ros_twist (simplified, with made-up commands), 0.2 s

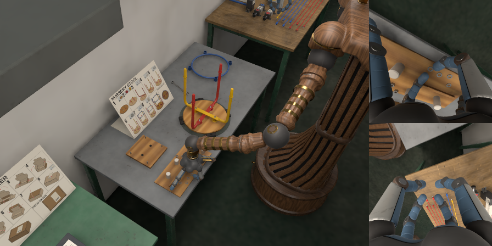R 540 -485 389, 0 0 -100, 43 -90 0, 40, tips 0 -30 179, 30 0 179, 0 30 179, -29 0 178. L 452 758 13, 0 -1 -100, -97 26 0, 22, tips 0 21 163, 144 0 159, 0 -20 163, -146 0 157. Base. Camera -42 1617 1579, 35 -55 -75, -84 -54 1

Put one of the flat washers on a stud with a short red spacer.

right_twist: {linear: {x: 0.000, y: 0.000, z: 0.000}, angular: {x: 0.00, y: 0.00, z: 0.00}}
right_gripper: {position: 0.040}
right_thumb: {thumb_x: 0.000, thumb_y: 0.000, thumb_z: 0.000}
right_index: {index_x: 0.000, index_y: 0.000, index_z: 0.000}
right_middle: {middle_x: 0.000, middle_y: 0.000, middle_z: 0.000}
right_ring: {ring_x: 0.000, ring_y: 0.000, ring_z: 0.000}
left_twist: {linear: {x: -0.002, y: 0.002, z: -0.026}, angular: {x: 0.00, y: 0.00, z: 0.00}}
left_gripper: {position: 0.022}
left_thumb: {thumb_x: 0.000, thumb_y: 0.000, thumb_z: 0.000}
left_index: {index_x: 0.000, index_y: 0.000, index_z: 0.000}
left_middle: {middle_x: 0.000, middle_y: 0.000, middle_z: 0.000}
left_ring: {ring_x: 0.000, ring_y: 0.000, ring_z: 0.000}
cmd_vel: {linear: {x: 0.000, y: 0.000}, angular: {z: 0.00}}
